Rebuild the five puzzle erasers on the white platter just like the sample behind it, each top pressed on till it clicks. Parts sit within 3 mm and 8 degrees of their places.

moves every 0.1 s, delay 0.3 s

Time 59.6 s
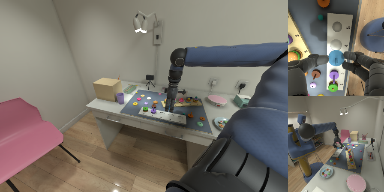C531 R547611385500600500468500405035t500470659i515528660m485528660e646514344 E463531

R500507499e499494498
hold
hold
hold
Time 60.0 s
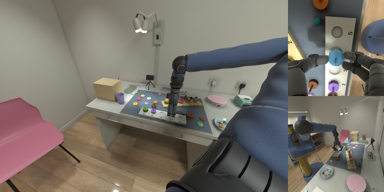C531 R551620385500600500468500405035t500470659i515528660m485528660e645506341 E463531

hold
hold
hold
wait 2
R500503499e500499500
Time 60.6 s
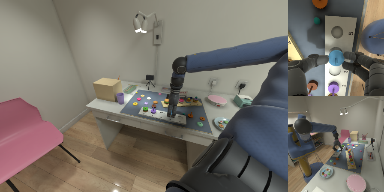C531 R551621385500600500468500405035t500470659i515528660m485528660e645505341 E463531

R501507500e499495499
R501509500e497492499
R500509499e497493500
R500507498e499498501
R500505499e501503501
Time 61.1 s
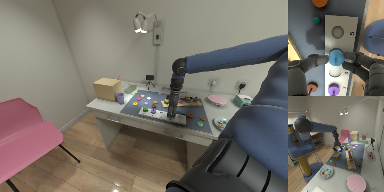C531 R551624385500600500468500405035t500470659i515528660m485528660e644503341 E463531

R500503499
hold
hold
hold
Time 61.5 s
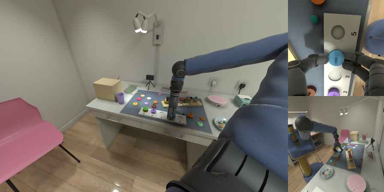C531 R551627385500600500468500405035t500470659i515528660m485528660e642501341 E463531

Rt500501500i500499500m500499500
Rt500499500i500499500m500499500
Rt500498500i500502500m500502500
Rt500497500i500503500m500503500
Rt500495500i500506500m500506500
Rm500505500
hold
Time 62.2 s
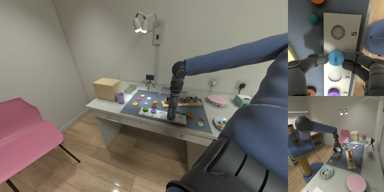C531 R551627385500600500468500405036t500469659i515528660m485528660e642502341 E463531

hold
R500496499i500501500
R500491499500501500500
R498485500500504500500t500501500
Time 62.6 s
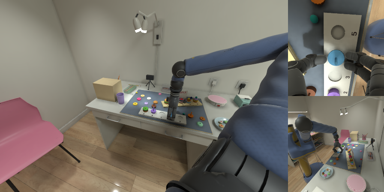C531 R551627385500600500468500405046t500465659i515533660m485533660e642502341 E463531

R495481503500509500500
R492481508500513500500
R488482513500517500500i500499500
R485485516500519500500
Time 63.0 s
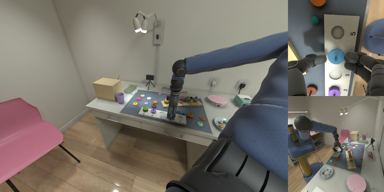C531 R551624385500600500466500406047t500464659i515534660m485534660e642500340 E463531

R483488517500519500500
R483492517500519500500
R484494517500519501500
R484494517501519501500
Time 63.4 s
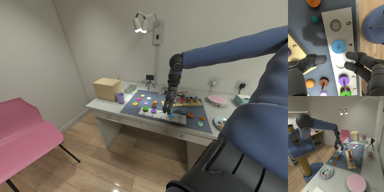C531 R546617390500600500445500416046t500465659i515533660m485534660e638496343 E463531

R484495516501519500500
R484496516500519500500
R484497517500519501500
R484497517501519501500
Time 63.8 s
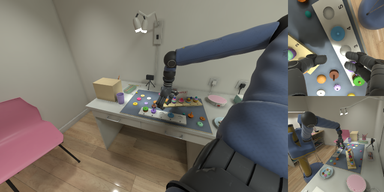C531 R539615398500600500424500435046t500465659i515533660m485534660e631494349 E463531

R483497518501519500500
R482499518500519500500
R481501519500519500500
R483504519501517501500
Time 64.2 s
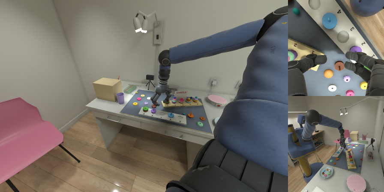C531 R533614405500600500409500459046t500465659i515533660m485534660e622491354 E463531

R485507516501513501500
R489509511501509500500
R493509506
R497507502
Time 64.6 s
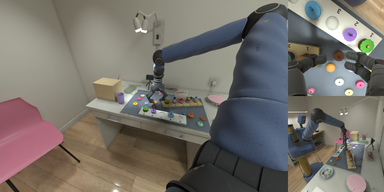C531 R525615414500600499401500485046t500465659i515533660m485534660e613489361 E463531

hold
hold
hold
hold
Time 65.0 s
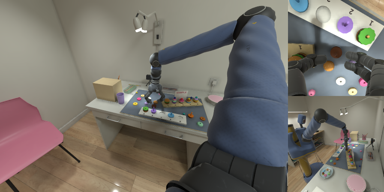C531 R522620418501600500400501493046t500465659i515533660m485534660e608490364 E463531

R500504498
R500511498
R500516498
R500517499
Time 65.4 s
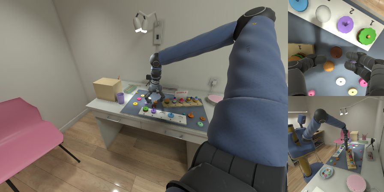C531 R522620418500600500400500493046t500465659i515533660m485534660e608490364 E463531

R500516498
R500513499
R500508499
R500504499
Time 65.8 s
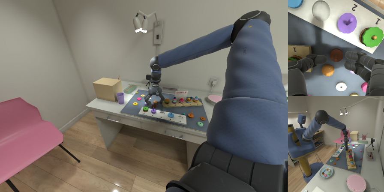C531 R522626417501600500400501493046t500465659i515533660m485534660e607493367 E463531

hold
hold
Rt500502500i500496500m500495500
Rt500503500i500495500
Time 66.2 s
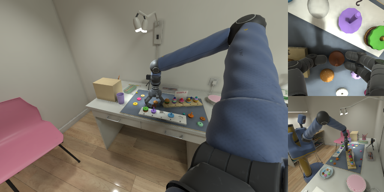C531 R522631417501600500400501493046t500465659i515533660m485534660e607495368 E463531

Rt500505500i500495500m500495500
Rt500506500i500495500m500495500
Ri500495500m500495500
Rt500499500i500499500m500495500
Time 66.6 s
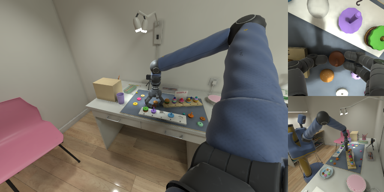C531 R522631417500600500400500493040t500467659i515530660m485530660e607495368 E463531

Rt500499499m500499499
Rt500501499i500499499m500499499
Rt500502499m500500499
R499495499t500503499i500498499m500499499
R499490498
R500485498500496500500i500498500
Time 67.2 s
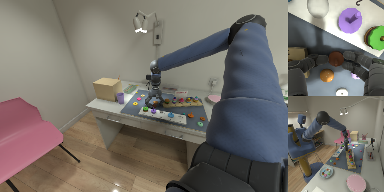C531 R522631417500600500400500493035t500469659i515527660m485526660e607495368 E463531

R501483497500492500500
R501480496500488500500
R502478494500485500500
R504478490500483500500i500498499
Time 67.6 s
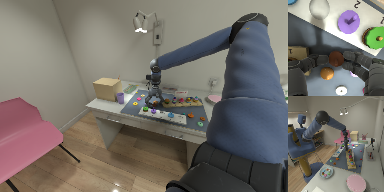C531 R522628417500600500400500491034t500470658i515527660m485526660e608493367 E463531

R506479488500482500500m500498500
R506482486500482500500t500503499
R507485484500482500500
R508488482500482499500i500498499
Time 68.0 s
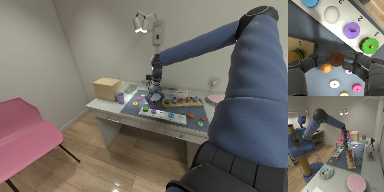C531 R523620415500600500405500470034t500470658i515527660m485526660e610489363 E463531

R508490481500482499500
R508492481499483499500
R508493481499482500500
R508495481500482500500
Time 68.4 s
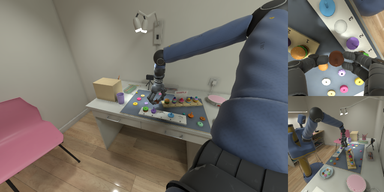C531 R526614409500600501416500446033t500470658i515526660m485526660e615486357 E463531

R509498480500482500500
R509500479500482500500
R509503479500483500500
R508509481500483499500
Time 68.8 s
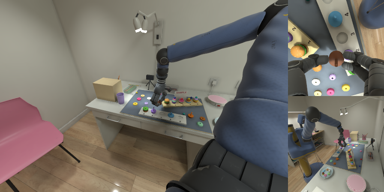C531 R530611401500600500433500426033t500470658i515526660m485526660e620485352 E463531

R507514484500484499500
R504516489499487500500
R502516493499490500500
R501514497
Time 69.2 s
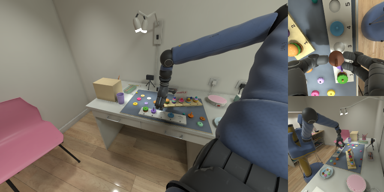C531 R533614393500600501454500411033t500470658i515526660m485526660e626487349 E463531

R500510498
R500504498
hold
hold
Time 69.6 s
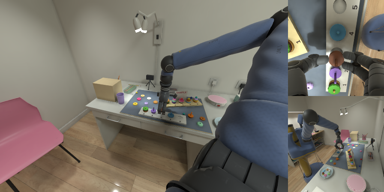C531 R535621390500600500468500405033t500470658i515526660m485526660e627491351 E463531

hold
R499503499
R499507499
R500508499
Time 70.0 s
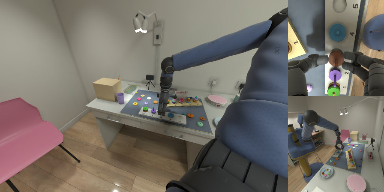C531 R535622390500600500468500405033t500470658i515526660m485526660e627491351 E463531

R500508498
R500507498501499500500
R500506499
hold
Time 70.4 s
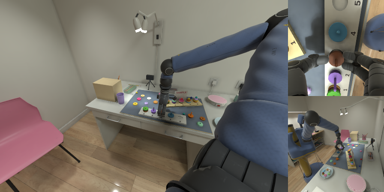C531 R535626390500600500468500405033t500470658i515526660m485526660e626493352 E463531

hold
hold
Rt500502500i500498500
Rt500501500i500499500m500499500
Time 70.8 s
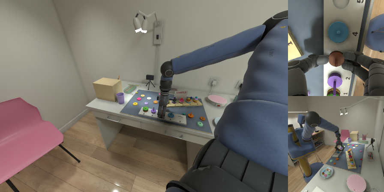C531 R535628390500600500469500405033t500470658i515526660m485526660e626494354 E463531

Rt500499500i500501500m500501500
Rt500498500i500502500m500503500
Rt500496500i500504500m500504500
Rt500496500i500505500m500505500
hold
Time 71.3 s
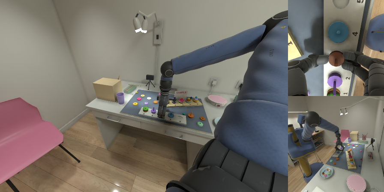C531 R535628390500600500469500405034t500470659i515527660m485526660e626494354 E463531

Rm500503500
Ri500502500m500502500
R499493499m500502500
R499486499t500499500i500503500m500504500
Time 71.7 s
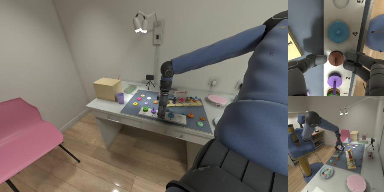C531 R535628390500600500469500405043t500466659i515531660m485531660e626494354 E463531

R498477503i500502500m500502500
R496471510i500501500
R490471525
R485477538
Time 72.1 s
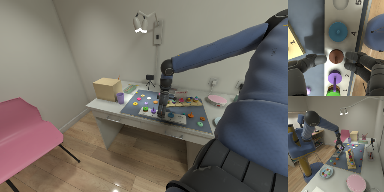C531 R535624390500600500469500405046t500465659i515533660m485534660e626493352 E463531

R482487547
R482495549
R482499548
R481500548
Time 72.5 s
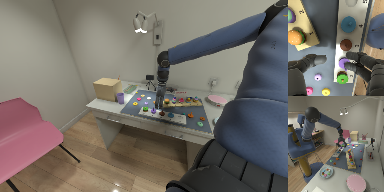C531 R530614403500600500469500405047t500464659i515534660m485534660e620486353 E463531

R481500549
R482501549
R482504549
R483508546
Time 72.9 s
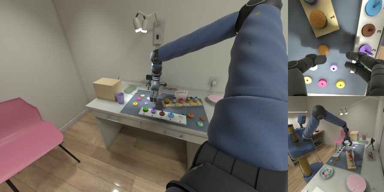C531 R522614424501600499469500405047t500464659i515534660m485534660e604482361 E463531

R485511539
R489514529
R495513516
R498510506
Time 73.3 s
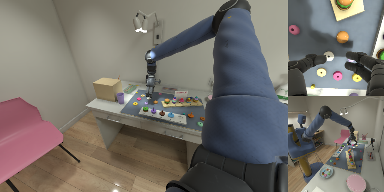C531 R515617444501600499469499405047t500464659i515534660m485534660e588483370 E463531

R500505500
hold
hold
R500498498500501500500
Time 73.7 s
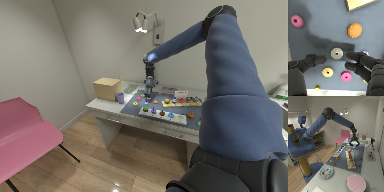C531 R512623450500600500469500405047t500464659i515534660m485534660e580486375 E463531

hold
hold
hold
hold
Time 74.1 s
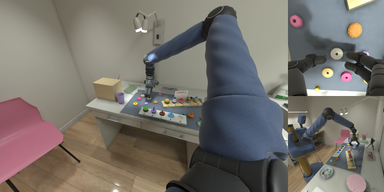C531 R512623450500600500468500405047t500464659i515534660m485534660e581487375 E463531

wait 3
R500505499
R500511498
R500515498
R500513499
R500510499
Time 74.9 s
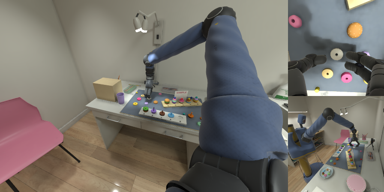C531 R513625450500600500468500405047t500464659i515534660m485534660e581487376 E463531

R500505499
hold
hold
Rt500503500i500496500m500496500
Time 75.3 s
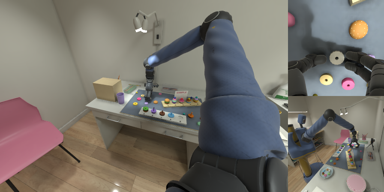C531 R513631450500600500468500405047t500464659i515534660m485534660e580490378 E463531

Rt500504500i500495500m500495500
Ri500495500m500495500
Rt500506500i500495500m500495500
Rt500505500i500495500m500495500
Ri500495500m500495500
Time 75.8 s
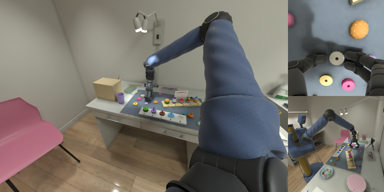C531 R513631450500600500468500405043t500466659i515531660m485532660e580490378 E463531

Rt500503500i500495500m500495500
Rt500499500i500499500m500499500
R500499499t500501498i500499499m500499499
hold
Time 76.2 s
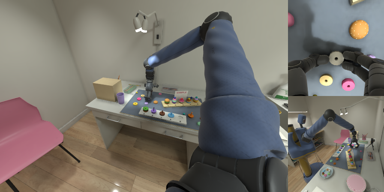C531 R513631450500600500468500405032t500471659i515526660m485526660e580490378 E463531

R500498499t500503499i500497499m500497499
R500494498
R500489498
R501480496
R502473491i500498499
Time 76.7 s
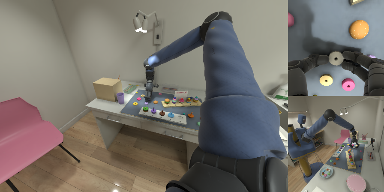C531 R513631450500600500468500405032t500471658i515526660m485526660e580490378 E463531

R507469478m500498499
R512470466
R516478456
R518486450
